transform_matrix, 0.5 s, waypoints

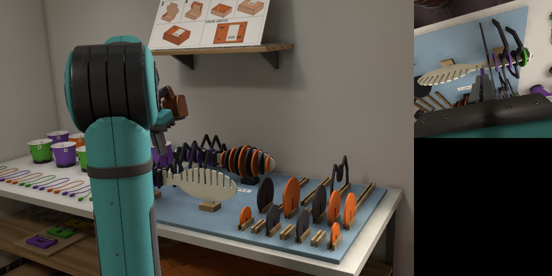R 565 363 172, 26 0 -96, -3 100 0, 4. Camera -346 -433 475, 80 56 -22, 56 -83 -6
matrix: -0.965 -0.028 0.263 0.565 -0.028 1.000 0.004 0.363 -0.263 -0.003 -0.965 0.172; gripper: 0.004

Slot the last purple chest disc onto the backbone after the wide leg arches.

matrix: -0.964 -0.031 0.265 0.565 -0.029 1.000 0.011 0.364 -0.265 0.003 -0.964 0.162; gripper: 0.000
